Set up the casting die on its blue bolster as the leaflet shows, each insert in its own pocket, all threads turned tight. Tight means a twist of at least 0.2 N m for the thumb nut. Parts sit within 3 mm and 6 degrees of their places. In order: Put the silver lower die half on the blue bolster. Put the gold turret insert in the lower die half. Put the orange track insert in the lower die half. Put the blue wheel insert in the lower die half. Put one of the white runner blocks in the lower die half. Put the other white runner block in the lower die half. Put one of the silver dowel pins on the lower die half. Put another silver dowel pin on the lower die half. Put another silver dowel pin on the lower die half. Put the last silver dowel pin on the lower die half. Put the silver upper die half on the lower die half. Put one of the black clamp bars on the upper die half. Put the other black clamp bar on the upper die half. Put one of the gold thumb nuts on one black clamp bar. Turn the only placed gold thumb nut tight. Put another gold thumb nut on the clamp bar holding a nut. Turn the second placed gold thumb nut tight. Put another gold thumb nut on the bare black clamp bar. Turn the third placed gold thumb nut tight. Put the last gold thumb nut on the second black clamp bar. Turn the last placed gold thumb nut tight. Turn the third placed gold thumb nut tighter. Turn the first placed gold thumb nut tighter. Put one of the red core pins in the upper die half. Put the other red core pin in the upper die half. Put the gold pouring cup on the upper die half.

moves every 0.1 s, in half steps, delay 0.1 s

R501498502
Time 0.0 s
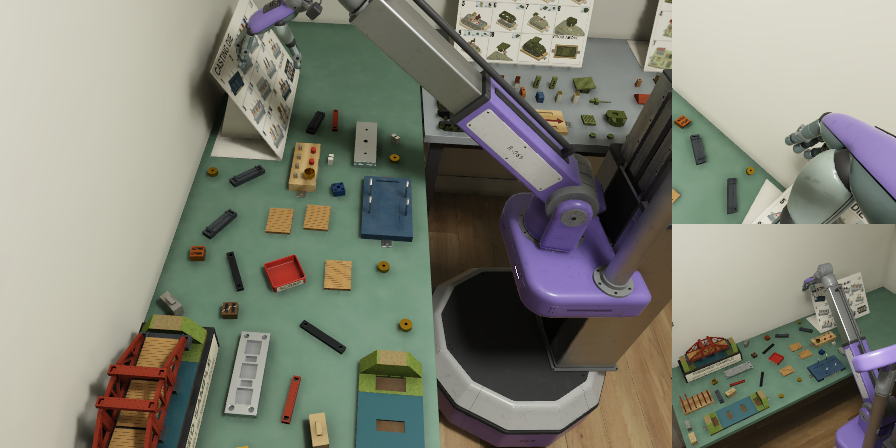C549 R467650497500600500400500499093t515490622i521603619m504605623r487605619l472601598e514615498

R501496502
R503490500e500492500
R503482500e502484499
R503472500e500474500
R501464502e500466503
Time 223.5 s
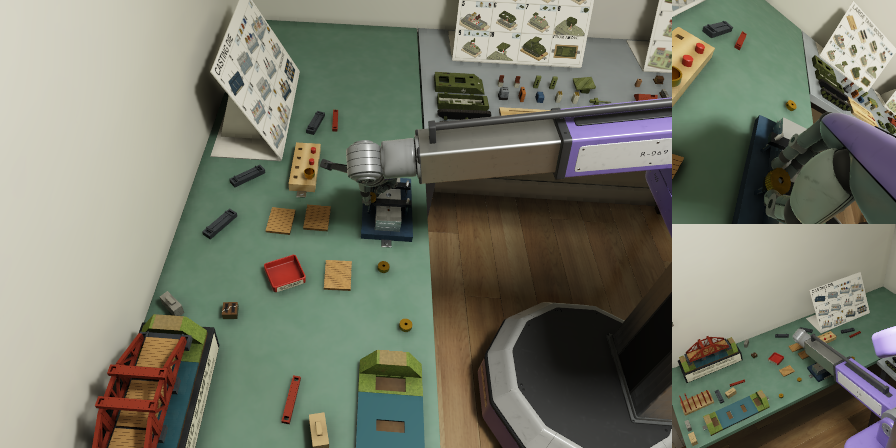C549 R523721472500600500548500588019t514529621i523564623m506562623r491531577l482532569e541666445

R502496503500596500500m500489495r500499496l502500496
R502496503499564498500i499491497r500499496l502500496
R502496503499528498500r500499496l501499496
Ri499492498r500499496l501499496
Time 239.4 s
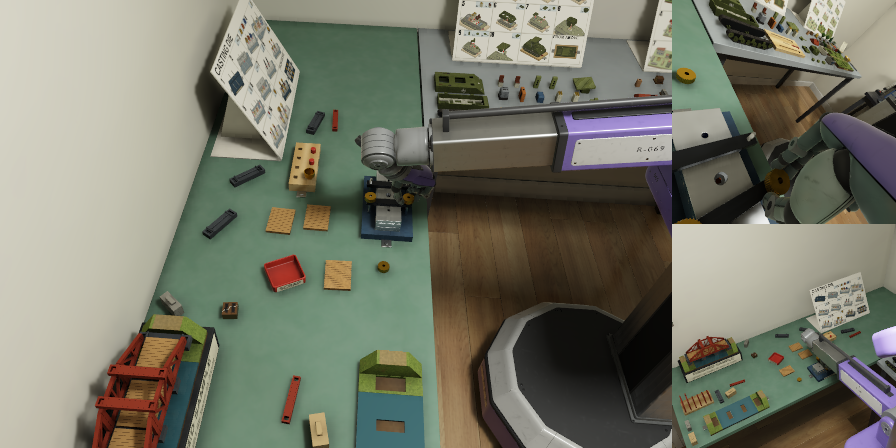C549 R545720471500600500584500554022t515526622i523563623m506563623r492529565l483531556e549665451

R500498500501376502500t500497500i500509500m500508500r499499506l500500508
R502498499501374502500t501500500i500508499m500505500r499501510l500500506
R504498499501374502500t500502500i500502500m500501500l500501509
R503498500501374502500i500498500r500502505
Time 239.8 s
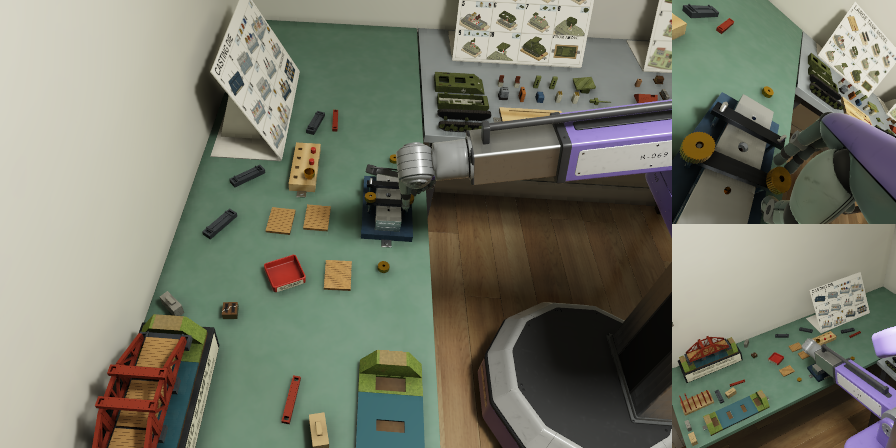C549 R545720470501600499531501595033t514523622i523571623m506571623r492529569l482530561e567664442

R504498502500376503500t500501500r500502504l500502507
R504498502500378503500
R504496502498378504500l500501502
R502496503499386506500l500501501
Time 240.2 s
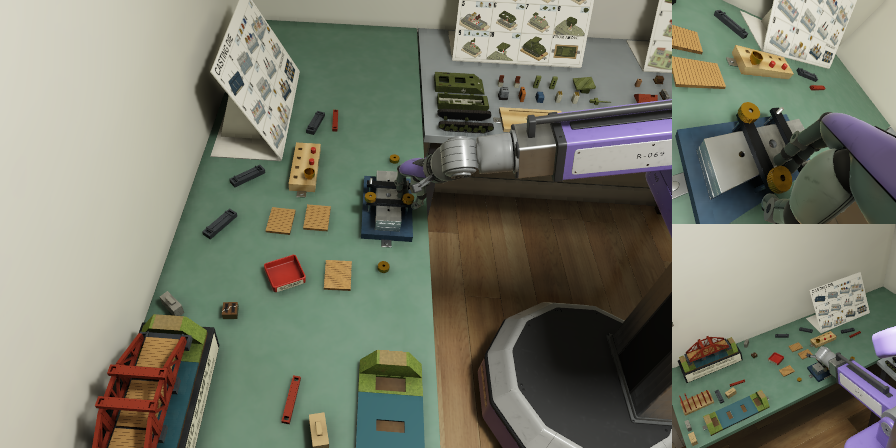C549 R545720470502600499441502581031t515524622i523570623m506571623r492531578l482532569e588664448

R504496505499396506500
R502496506500400503500
R501496504500398503500l500500501
R498498504498394504500
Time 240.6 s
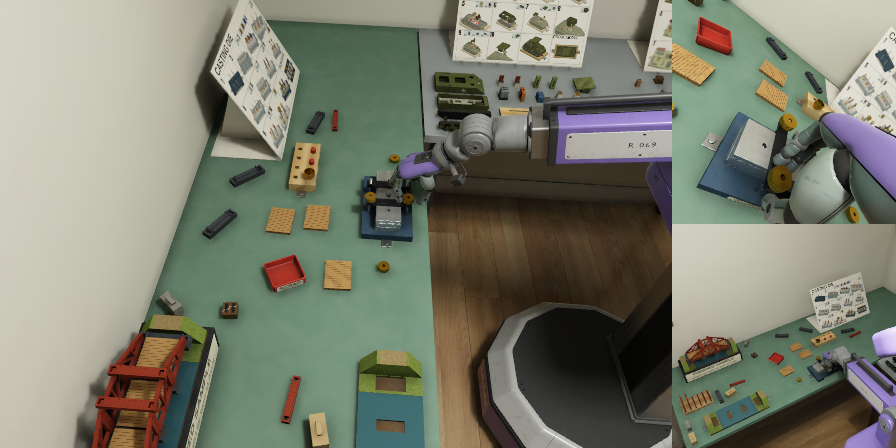C549 R546720470502600500402502521031t515524622i523570623m506571623r492532578l482532570e597663462

R500498503497388502500
R498498504498382501500
R498496504498376501500
R500498503497374500500
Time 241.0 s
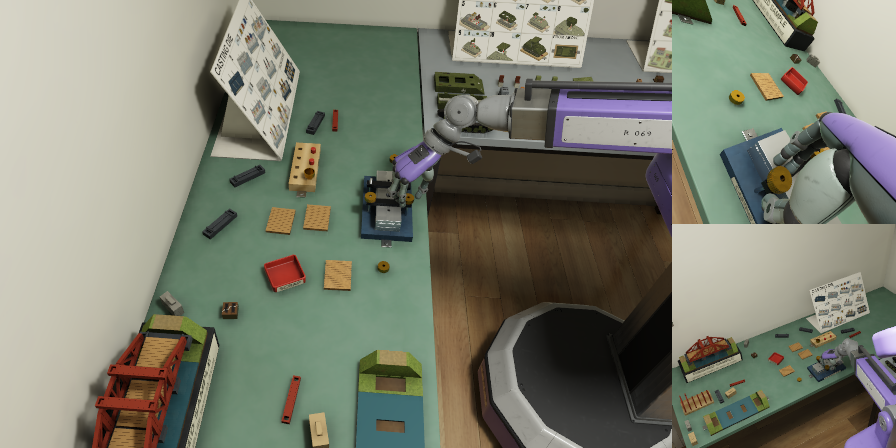C549 R546720471501600501414501449031t515524622i523570623m506571623r492532578l482532570e590664478

R500498503496374498500
R500498503496374498500
R500498503499376498500
R498498501499374498500
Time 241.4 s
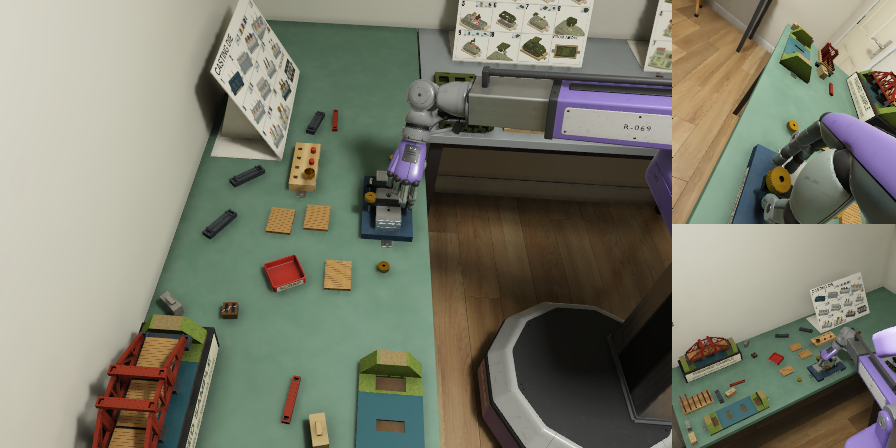C549 R545720471499600501481501402031t515524622i523570623m506571623r492532578l482532570e570665489

R500498500499374498500
R500498497499382496500
R502496496500424497500
R502496499500466497500
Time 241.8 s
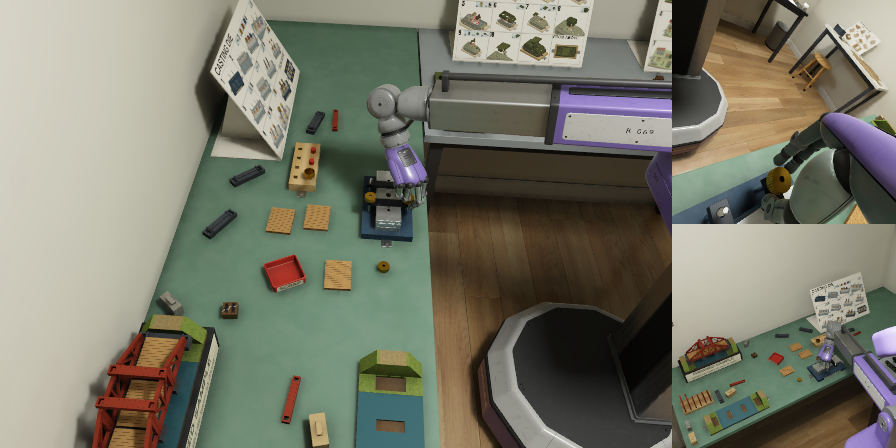C549 R545720471499600500560500420031t515524622i523570623m506571623r492532578l482532570e550665483

hold
hold
hold
R500498500500504500500t500504500i500496500m500496500
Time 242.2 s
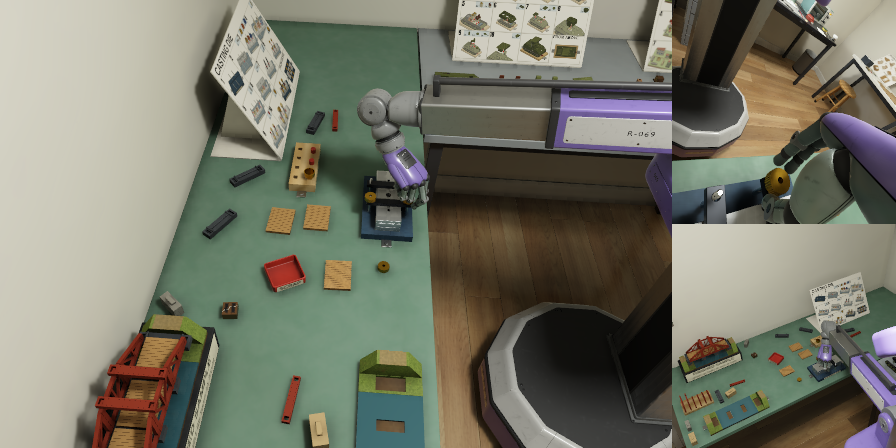C549 R545720470500600500571500430031t515524622i523570623m506571623r492532578l482532570e547665481

R500498500500508500500t500505500i500495500m500495500
R501498502500510500500t500505500i500495500m500495500
R503500500500510500500t500505500i500495500m500495500
R503500500500510500500t500501500i500498500m500499500
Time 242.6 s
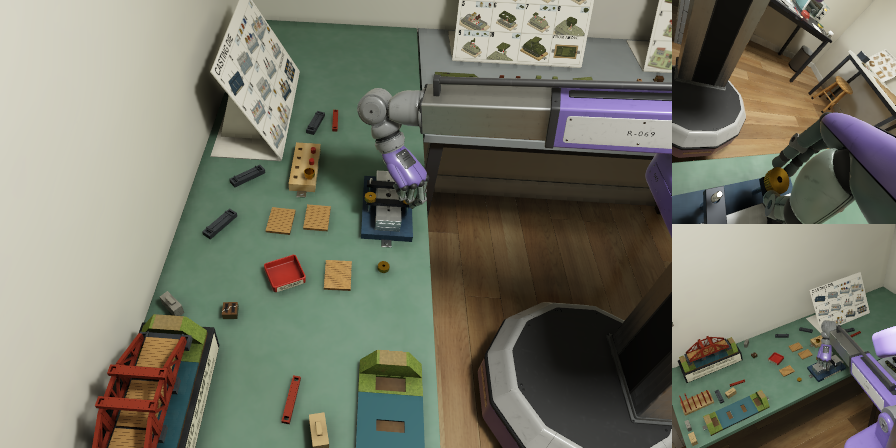C549 R545720470500600500568500427023t515528622i523566623m506566623r492532578l482532570e547665481

R503498500500516500500t501508497i500496499m500497498r500499498l501500499
R501498502500552500500t502516494i499493498m500494497r500499496l501499496
R501498504500592500500t503521492i499490497m500491496l502499496
R502498503500618500500r500499496l502499496
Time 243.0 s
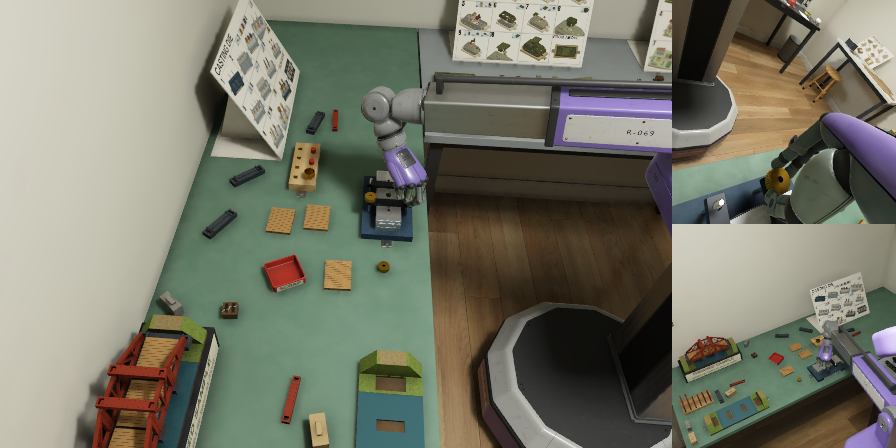C549 R545720470501600500556500417018t514530622i524564623m506563622r492531577l482532569e550665484

R504498502501624502500t504519493i498488497m500491497r500499496l502500496
R504498502500626503500r500499496l501499496
R504498502500624503500r500499496l501499496
R503498500500624503500r500499496l500499496
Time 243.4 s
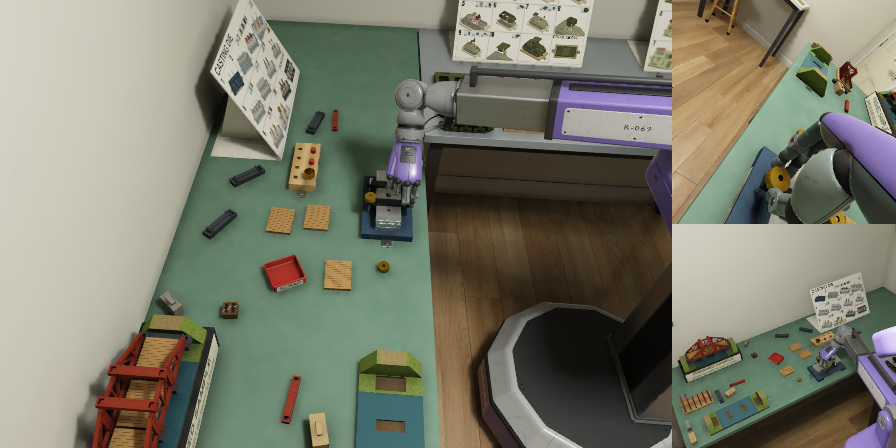C549 R545720471501600501489501401017t513531621i524564623m507563622r492530573l484531564e570665489

R504498499501624502500
R504498499501624502500t505519493r500499496l500500498
R504498499501622502500r500499496l500501498
R504498499501616502500
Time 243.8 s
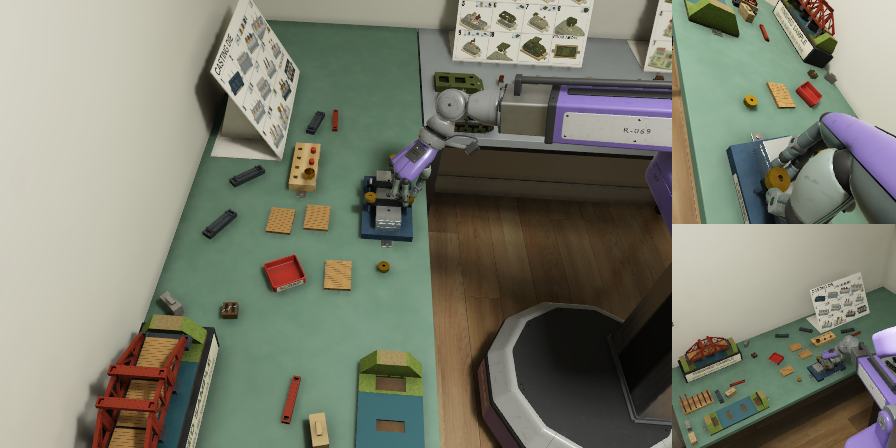C549 R545720471501600500413501450017t514531621i524564623m507563622r492529569l483530559e590664479

R503498498503606500500r500500496l500501499
R502498496503600500500
R502498496503598500500
R500498497504600502500
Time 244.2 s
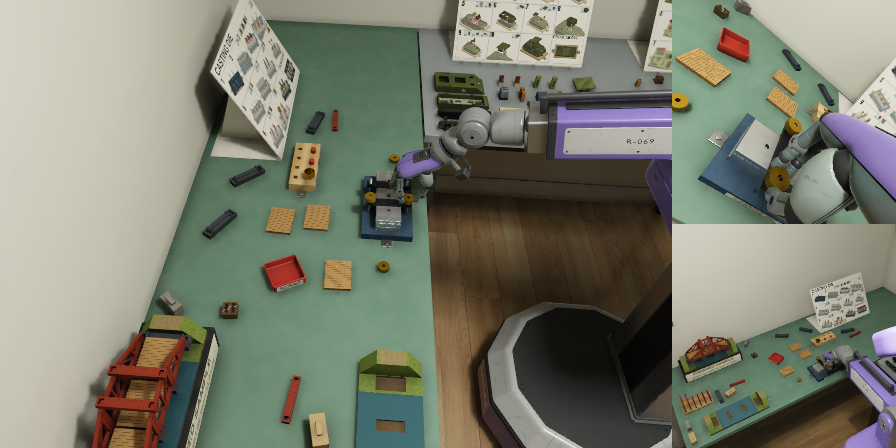C549 R545720471502600499402502522017t515532621i524564623m507563622r492528565l483531557e596663463

R500498497503608500500
R500498497503616500500
R499498498503624500500
R499498498504624499500
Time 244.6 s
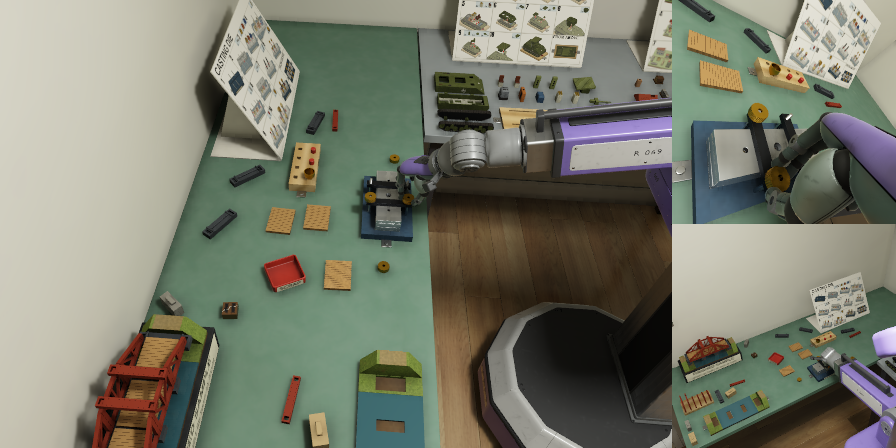C549 R546720471500600498441502581017t515532621i524564623m507563622r492528565l483531557e589664449

R497498500502624499500
R497498500500624497500
R497498500500624497500
R498498501500624497500
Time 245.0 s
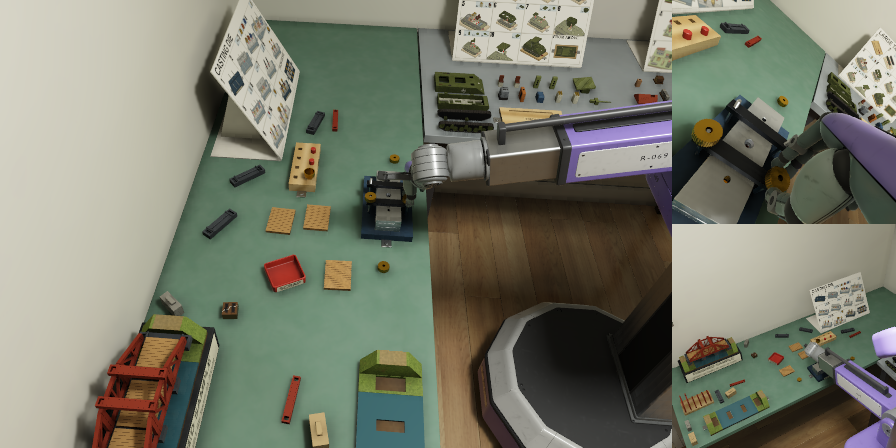C549 R545720470499600499510501599017t515531621i524564623m507563622r492528565l483531557e569665442

R500498503500624497500
R501498504500616497500
R501498504500578497500
R502498503499536498500
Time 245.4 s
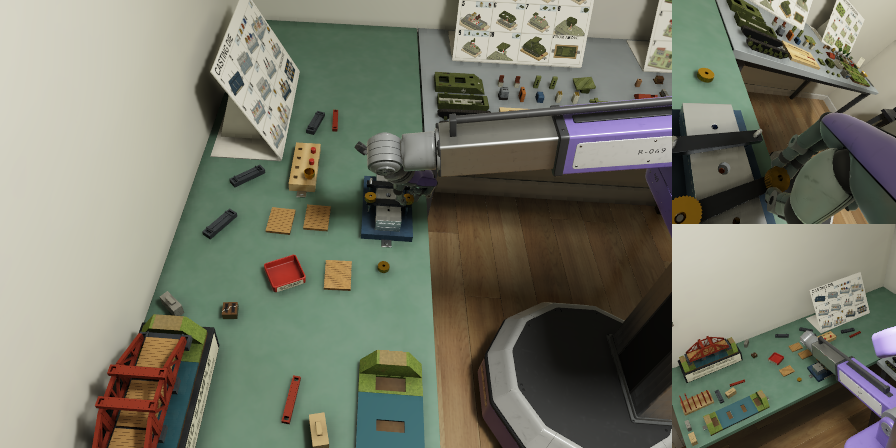C549 R545720470499600500580500560017t515531622i524564623m507562622r492528565l483531557e549665451

hold
hold
hold
R502498503500496500500t502510497i499494499m499496498
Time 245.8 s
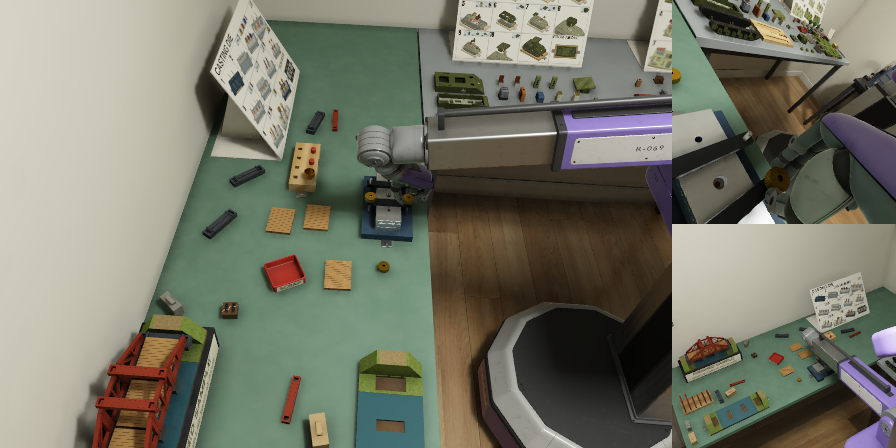C549 R545720470500600500593500538017t515531622i523563623m507562622r492528565l483531557e546665454

R502498503500492500500t501500500i500501500m500499500r500501500
R502498503500490500500t500499500m500501500r499500500
R502498503500482500500i500501500r500499500
R498498501500446500500t500500499i500501500m500502500r500500499
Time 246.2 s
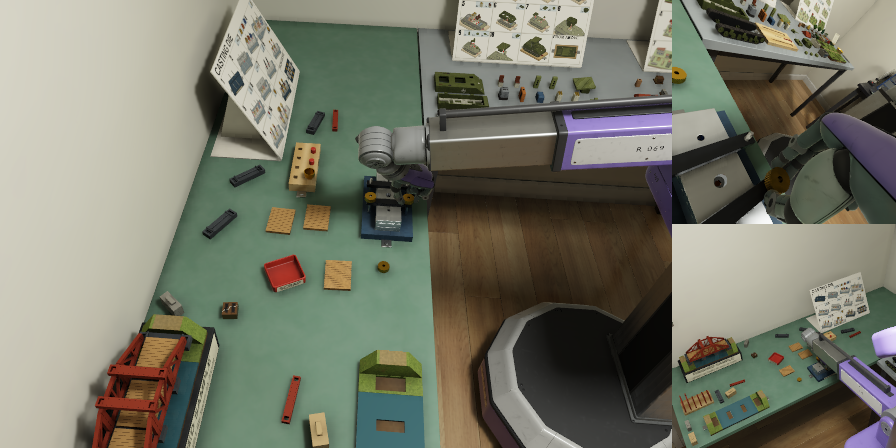C549 R545720471500600500590500543020t514528622i523565623m506563622r492529565l483531557e546665453

R499498498500406500500i500502500r500500499
R500498497500382500500t500496500i500505500m500505500r500501500
R502498499500378500500m500505500r500501506l499501504
R503498500501376502500m500505500l500500508
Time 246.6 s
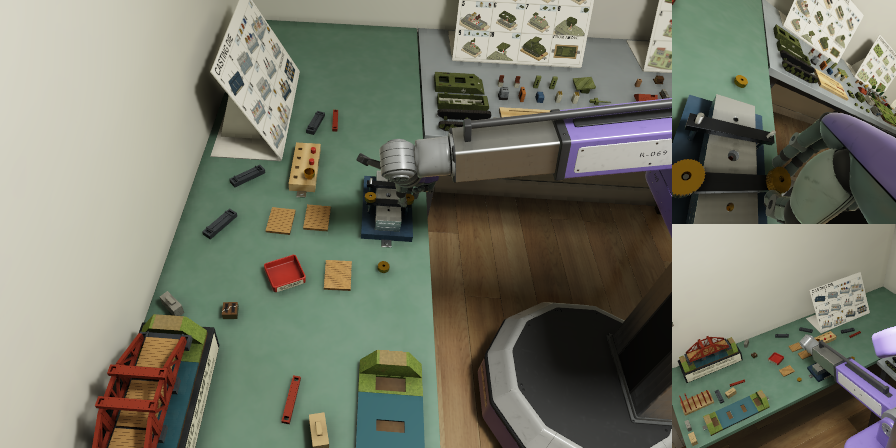C549 R545720470501600499549500587025t514527621i523568623m506567623r492529566l483531557e557665445

R503498500500376503500t501499500m500502500r500500506l500501510
R504498499500374503500r499502507l500501507
R504498499500374503500r499501503
R506498501500378503500r499501503l500501502
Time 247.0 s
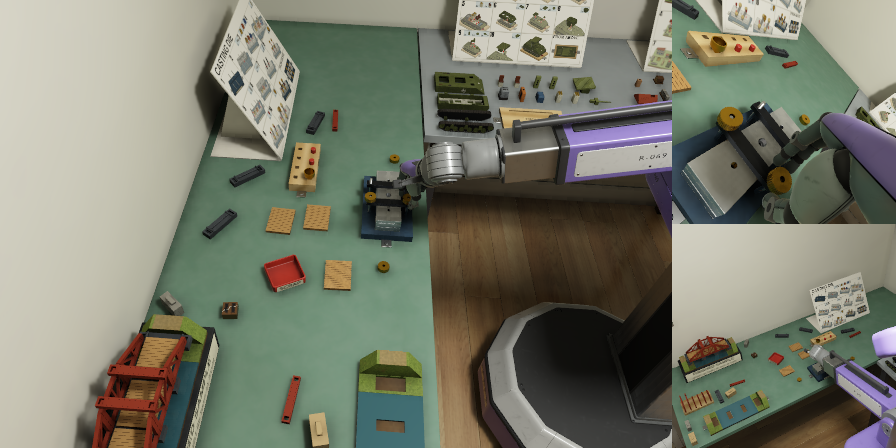C549 R545720470501600499467501594030t515525622i523570623m506571623r492530575l482532567e579664444

R504498502500382503500r500501502l500500502
R502496503500388503500r500501502l500500502
R502496503498394504500
R501498504498398504500l500500502
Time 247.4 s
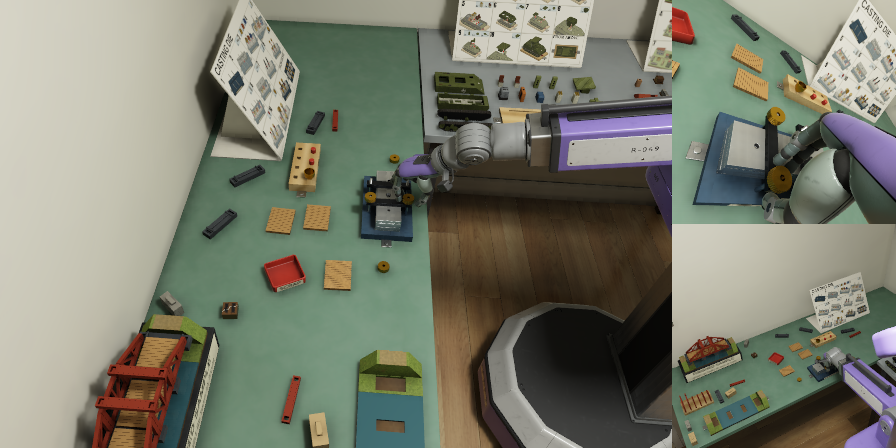C549 R546720470502600500414502552030t515525622i523570623m506570623r491531577l482532568e594664455

R501498504498398504500
R500498503497398502500
R500498503496390501500
R498496501496382501500
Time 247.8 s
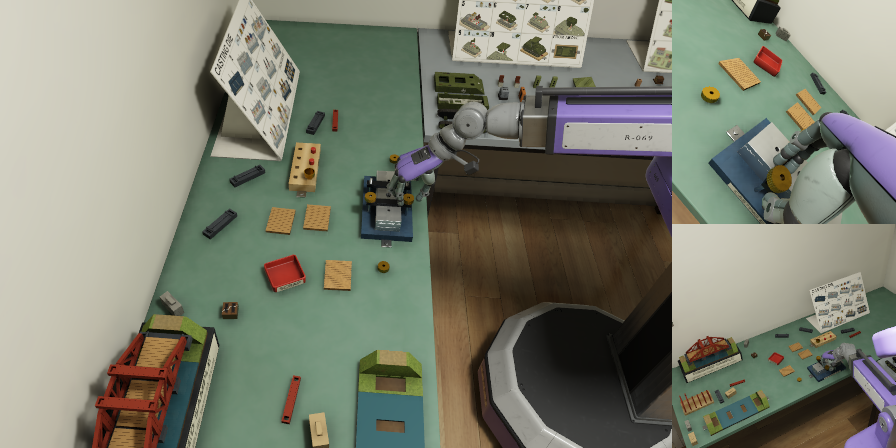C549 R546720471501600501403501476030t515525622i523570623m506570623r491531578l482532570e595664470

R497496502496376501500
R498496501497374500500
R498498501497374500500
R498498501496374498500
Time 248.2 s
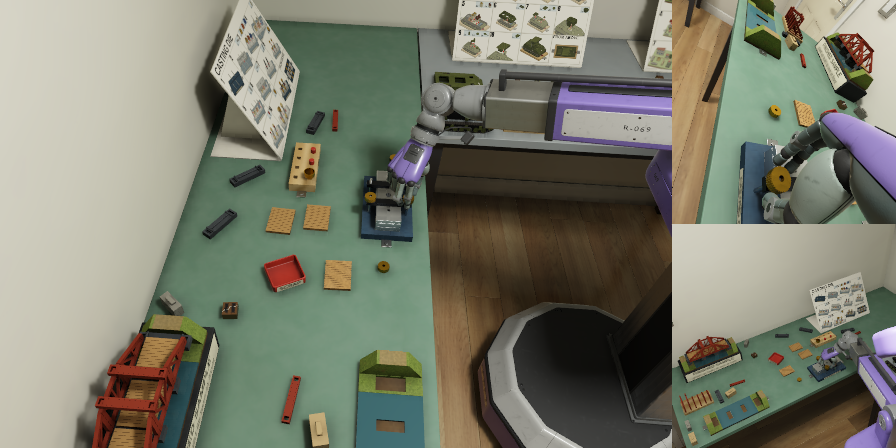C549 R545720471500600502452501412030t515525622i523570623m506570623r491531578l482532570e581664485

R498498501498376497500
R498498501498374497500
R502498499498374497500
R502496496498382497500
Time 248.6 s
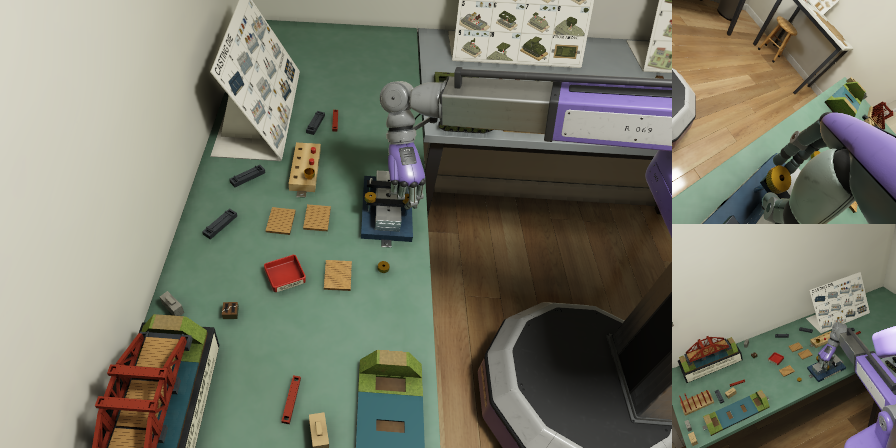C549 R545720471499600501533501406030t515525622i523570623m506570623r491531578l482532570e559665488

R502496496500422497500
R502496499500466497500
hold
hold
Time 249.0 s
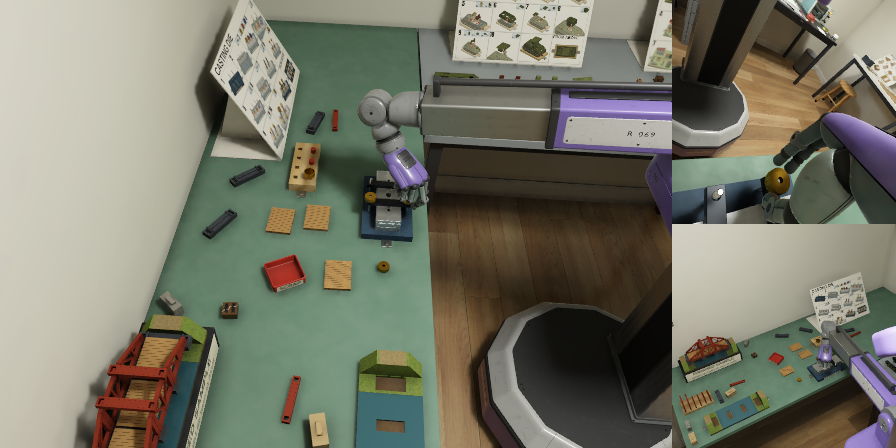C549 R545720470500600500571500430030t515525622i523570623m506570623r491531578l482532570e547665481

hold
R502498499500504500500t500503500i500496500m500497500
R502498499500508500500t500504500i500495500m500496500
R501498502500510500500i500495500m500496500
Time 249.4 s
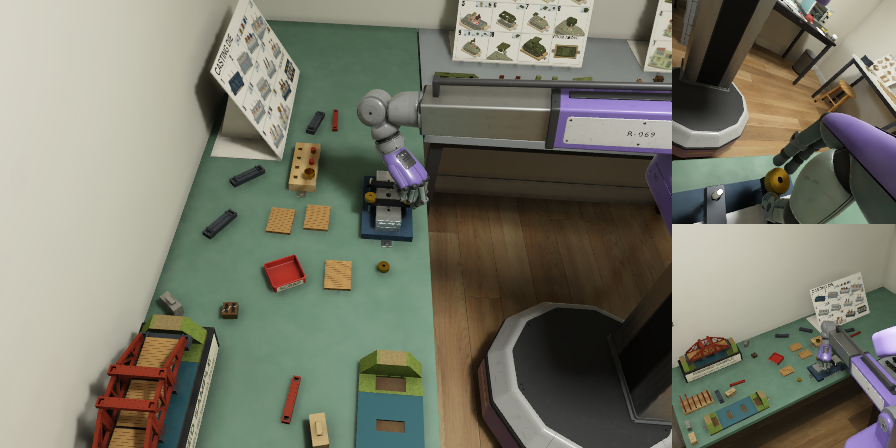C549 R545720470500600500570500429027t515526622i524568623m506569623r491531578l482532570e547665481

R501498502500510500500t500504500i500495499m500496500
R501498502500510500500t500499500i500496500m500496500
R503498500500518500500t500502500i500498500m500499500
R501500502500554500500t501509497i499496499m500497498r500499497l501500498
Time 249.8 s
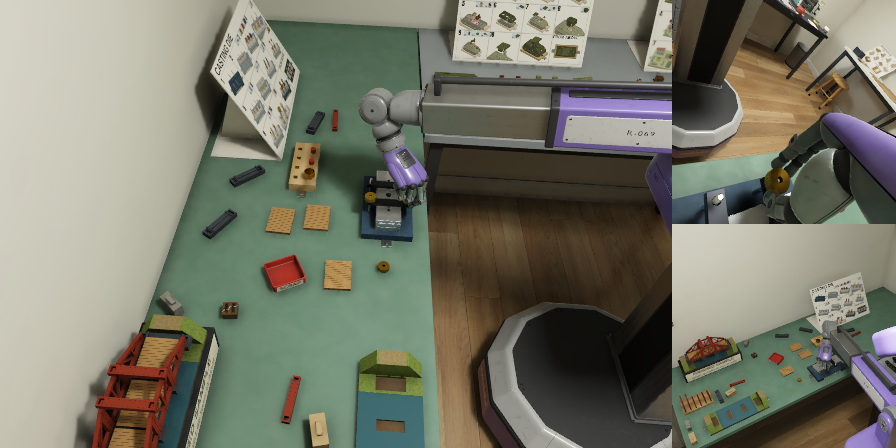C549 R545720470500600500565500424021t515528622i524564623m506565623r491531578l482532570e548665482

R500500503501592502500r500499496l502499496
R501498504501616502500i499495499r500499496
R502498503498624501500t501509497i499492498m500496499r500499496l502499496
R503498500498626501500t502511497i499491498m500495499r500499496l501499496
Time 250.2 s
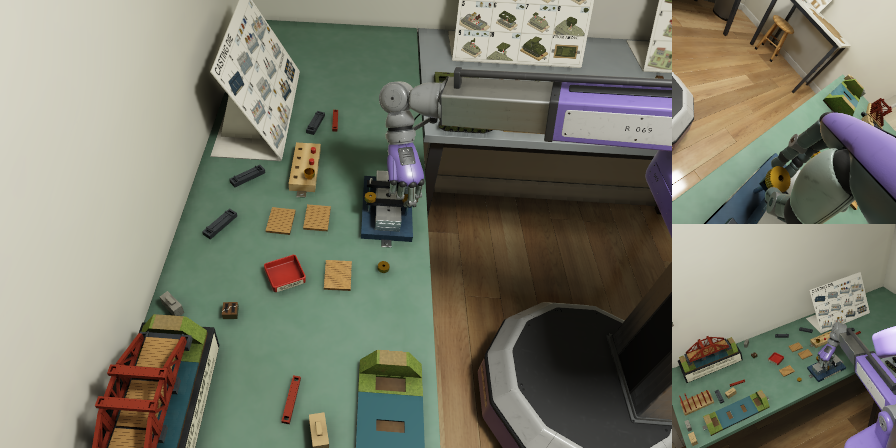C549 R545720471501600501521501402019t515531621i524565623m506564622r492531575l483531566e559665488

R503498500500626503500t502512496i498490497m500494498r500499496l501499496
R503498500501624502500t502515495i498489497m499493497r500499496l501499496
R503498500501624502500t503517494i498489497m499493497r500499496l501500497
R503498500501624502500r500499496
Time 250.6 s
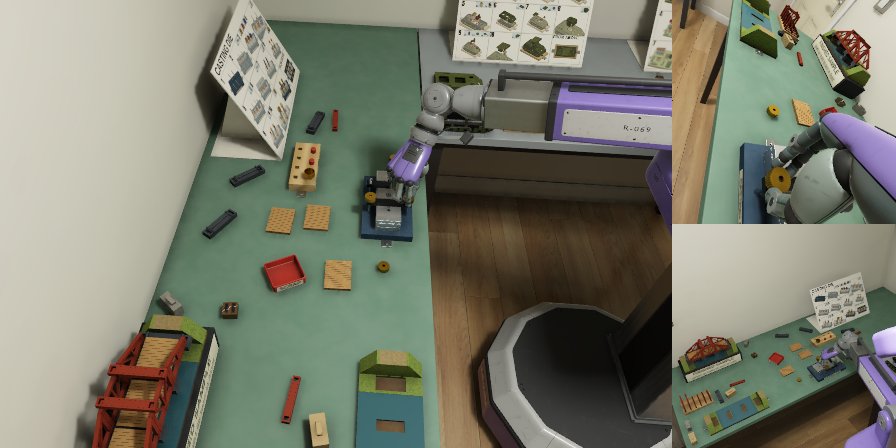C549 R545720471501600500441501419017t515531621i524563623m506563622r492529571l484530561e581665486

R503498500502624503500r500499496l500501498
R503498500502614503500r500499496
R503498498504606502500
R502498499503600500500i497488497r500500497l500500499
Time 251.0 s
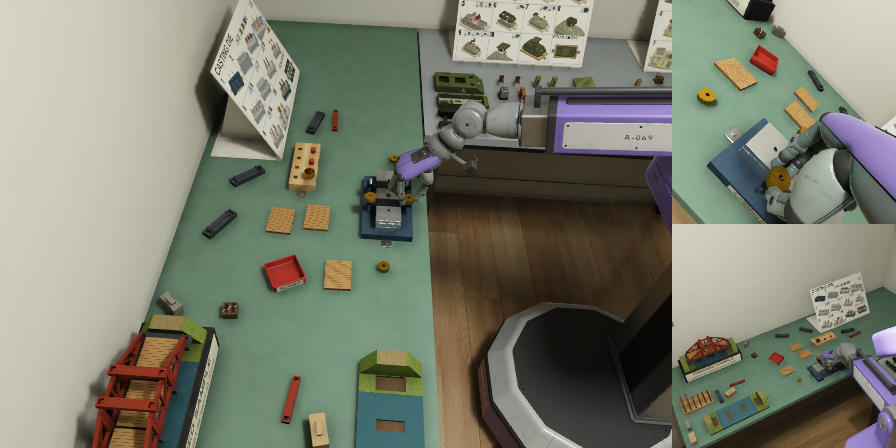C549 R545720471501600499401501488016t515532621i524564623m505563622r492528567l484531558e595664471

R500498497503598500500
R502498499503600500500
R500498500503608500500
R500498500503618500500r500501498
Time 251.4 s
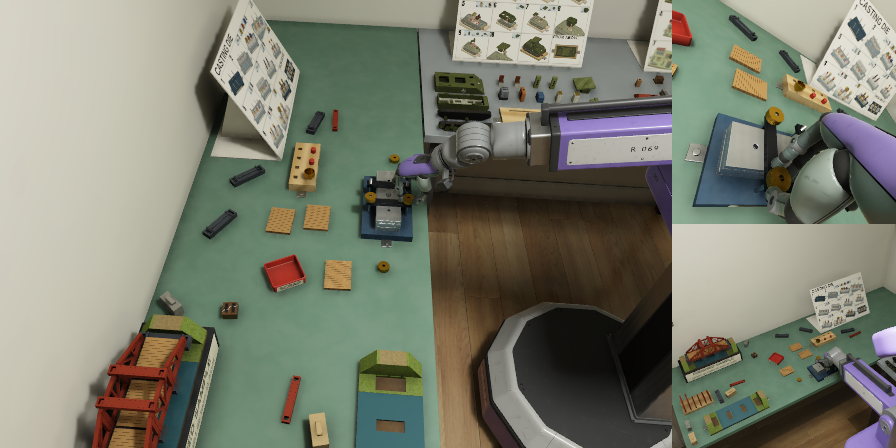C549 R545720470501600498420502560017t515532621i524564623m505563622r492528565l483531557e595664456

R500498500504624499500
R500498500504624499500
R500498500503624498500
R500498500502624499500
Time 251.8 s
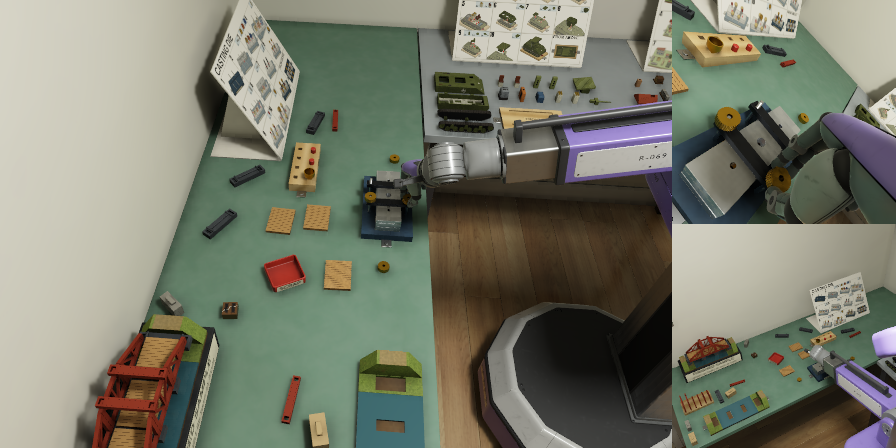C549 R545720470500600499480501598017t515532621i523564623m505563622r492529565l483531557e579664444

R498498501500624497500
R498498501500624497500
R501498502500626497500
R504498502500618497500
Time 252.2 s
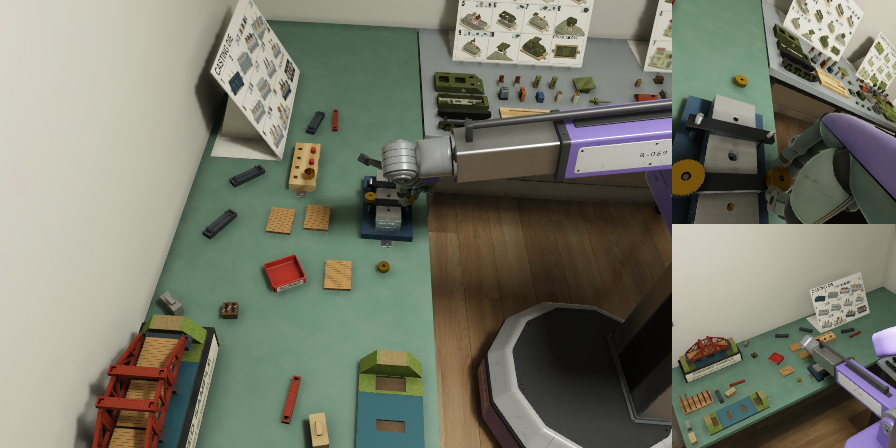C549 R545720470499600500567501575017t515532621i523564623m505563622r492529565l483531557e557665445

R504496502499578496500
hold
Rt501516494m501494498r500500498
Rt500510497i499491498m501498500
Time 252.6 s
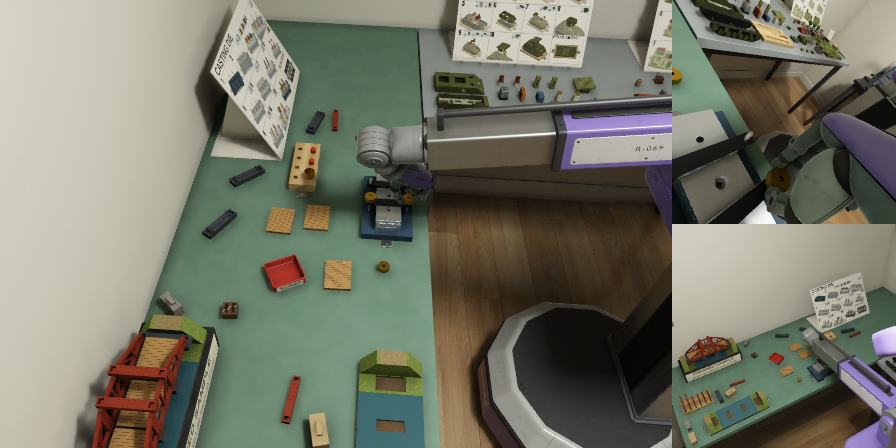C549 R545720470500600500592499538017t515531621i523564623m505563621r492529565l483531557e546666454

Rt500512496i499490497m501497499
R504498502500498500500t500507498i499495499m500498499r500500499
R502498503500494500500t500501500i499500500m499500500r500500501
R501498502500492500500t501500500i499501500
R501498502500490500500i500501500m500501500
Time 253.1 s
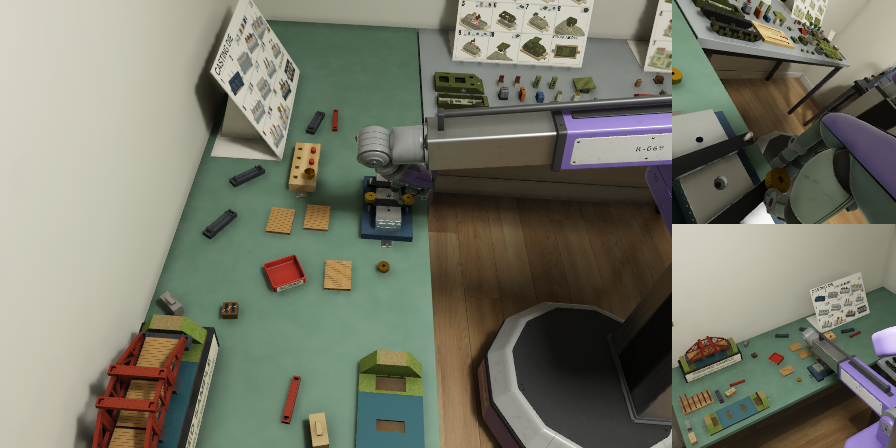C549 R545720471501600500592499539019t515530622i524564623m506563622r493529564l483531557e546666454

R501498502498466501500t500500499i500501500m500501500
R500498500498426501500t500499499i500502500m500502499r500500499
R500498497500394500500t500497499i500504500m500504499
R500498497501378502500t500497500
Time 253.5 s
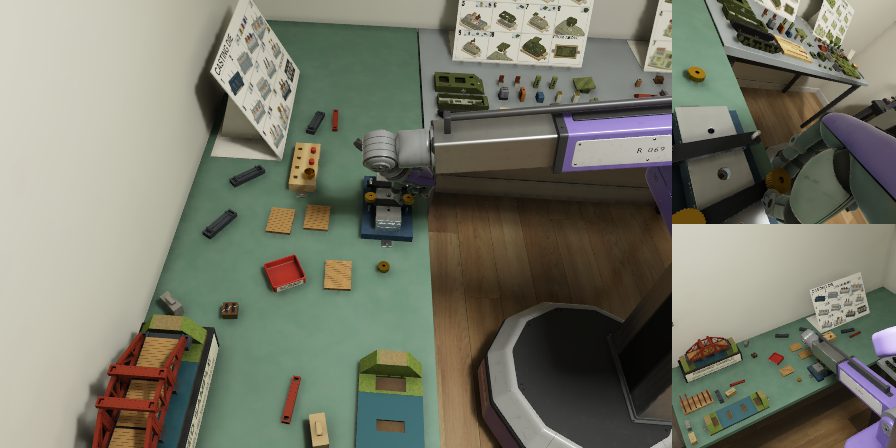C549 R545720471500600499584500554021t515529621i523565623m505565622r493529565l483530557e550665450

R502498499501374502500i500503500m500502500r500500502l500500502
R504498499501374502500m501501501r499501506l500500506
R504498499501374502500t500499501i500501500m501501501l499501510
R504498499500374503500m501502501
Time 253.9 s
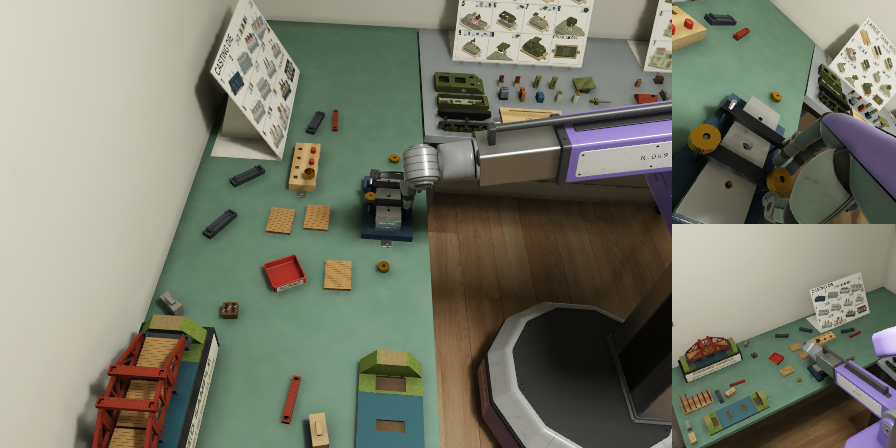C549 R545720470501600499510500600028t515526621i523569623m506568622r493529567l483530559e570665442

R504498502500374503500r500501503l500501504
R504498502500376503500r500501503l500501502
R504496502500382503500r500501503l500501502
R502496503498390504500r499501503l500501502
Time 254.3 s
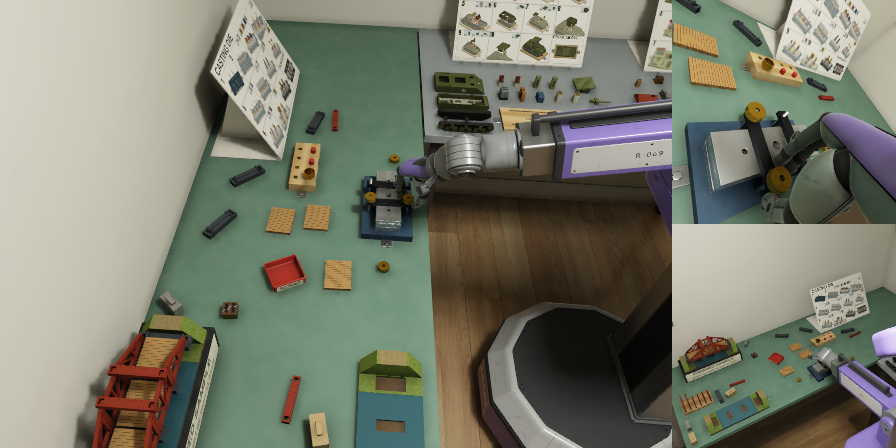C549 R545721470502600500432501573030t515525622i523570623m506570622r492530573l482531566e590664450

R501496504498398504500r499501503l500501502
R501498504497400502500l500501502
R500498503497402502500r500500502
R500498503497394502500
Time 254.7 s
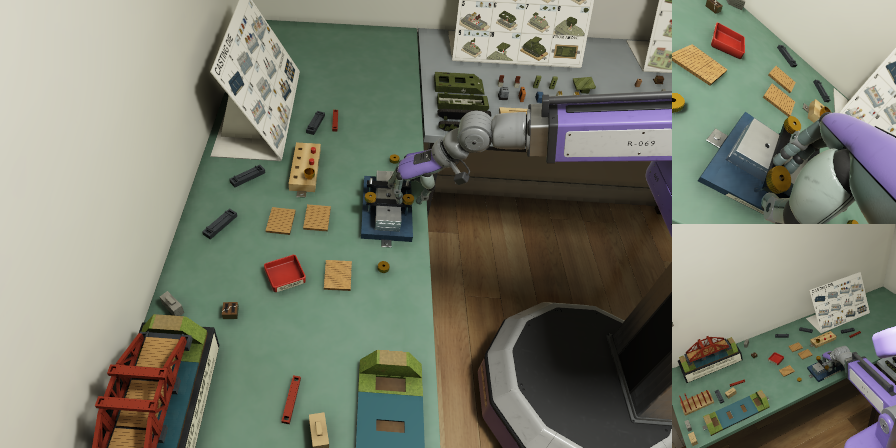C549 R546720470502600501401502511030t515525622i523570623m506570623r491531577l481532568e597664464

R500498503497386502500l501500501
R497496502496378501500l501500502
R497496502496376501500
R498498501497376500500
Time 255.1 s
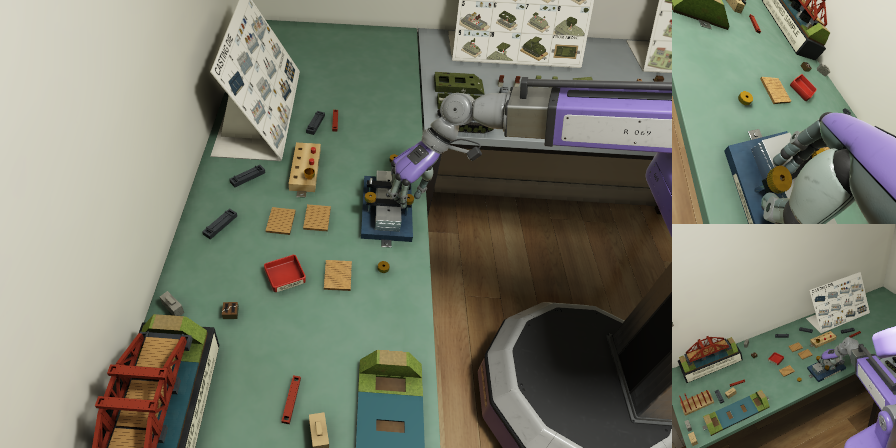C549 R546720471500600502420501440030t515525622i523570623m506570623r491531578l482533570e588664481

R498498501497376500500
R498498501498374497500
R498498501498374497500
R500498500498374497500
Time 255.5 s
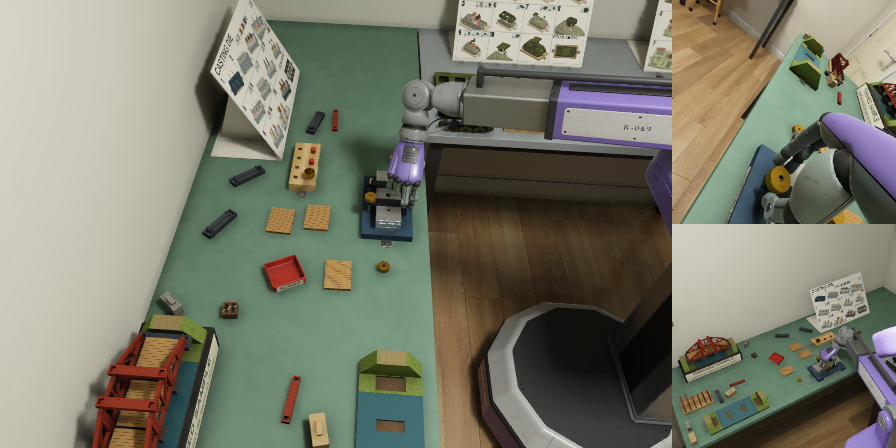C549 R545720471499600501481501402030t515525622i523570623m506570623r491531579l482533570e567665489

R502498499499376498500
R502496496500400497500
R502496496500444497500
hold
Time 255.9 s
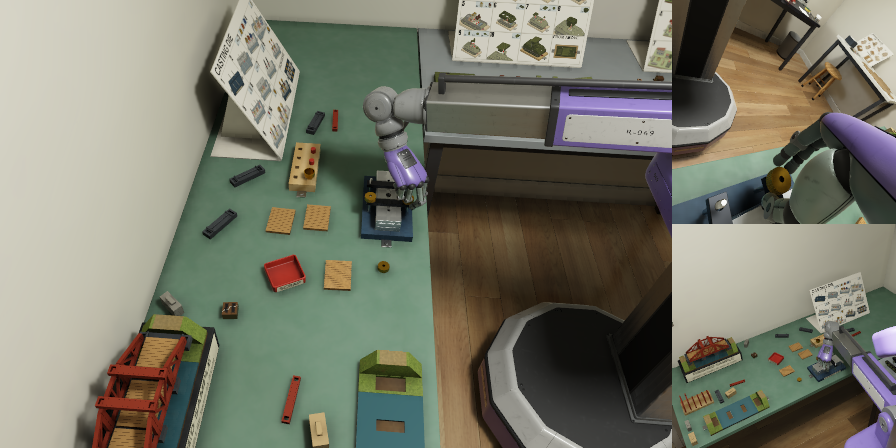C549 R545720471499600500560501420030t515525622i523570623m506570623r491531579l482533570e549665482

R501498502
hold
Rt500502500i500499500m500499500
R501498502499504498500t500505500i500495500m500496500
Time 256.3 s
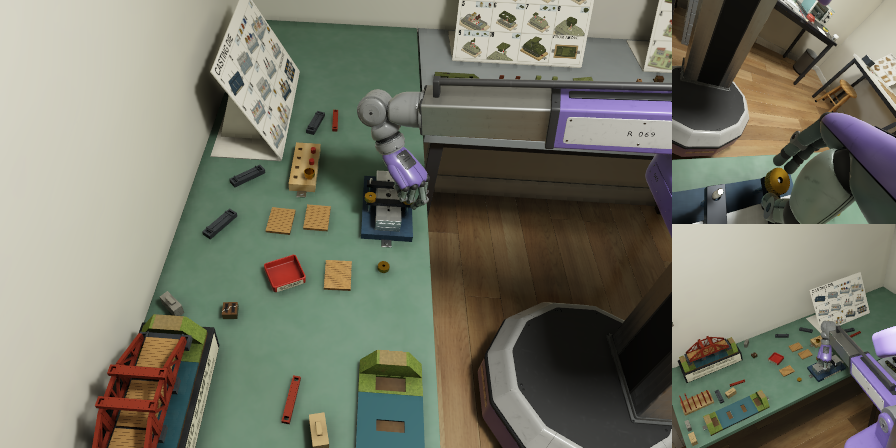C549 R545720470500600500571500430030t515525622i523570623m506570623r491531579l482533570e547666480

R501498502499508498500
R501498502500510500500t500505500i500495500m500496500
R502498499500510500500t500499500i500496500m500496501
R502498499500510500500t500501499i500499500m500501500
